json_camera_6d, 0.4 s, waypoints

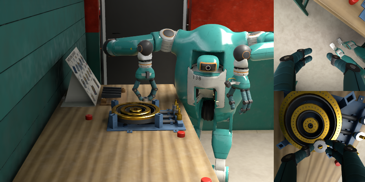R 38 30 1670, 0 96 27, 96 -8 28, 26, tips 0 -21 144, 12 22 146, -12 21 146. L 427 73 1503, 0 96 28, -49 -25 84, 38, tips 0 28 145, 12 -27 147, -12 -27 146. Base. Camera 628, 0 -96 -28
{"right": {"position": [0.038, 0.030, 1.670], "rotation": [-0.287, -0.257, 0.923, 0.958, -0.076, 0.276], "gripper": 0.026, "thumb": [0.000, -0.021, 0.144], "index": [0.012, 0.022, 0.146], "middle": [-0.012, 0.021, 0.146]}, "left": {"position": [0.427, 0.073, 1.503], "rotation": [-0.873, 0.139, -0.468, -0.488, -0.246, 0.837], "gripper": 0.038, "thumb": [0.000, 0.028, 0.145], "index": [0.012, -0.027, 0.147], "middle": [-0.012, -0.027, 0.146]}, "base": [0.000, 0.000, 0.000]}

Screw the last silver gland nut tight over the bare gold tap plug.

{"right": {"position": [0.200, 0.052, 1.656], "rotation": [-0.656, -0.196, 0.729, 0.755, -0.185, 0.629], "gripper": 0.012, "thumb": [0.000, -0.001, 0.136], "index": [0.012, 0.004, 0.140], "middle": [-0.012, 0.005, 0.140]}, "left": {"position": [0.427, 0.073, 1.502], "rotation": [-0.873, 0.138, -0.468, -0.488, -0.247, 0.837], "gripper": 0.038, "thumb": [0.000, 0.028, 0.145], "index": [0.012, -0.027, 0.146], "middle": [-0.012, -0.027, 0.146]}, "base": [0.000, 0.000, 0.000]}
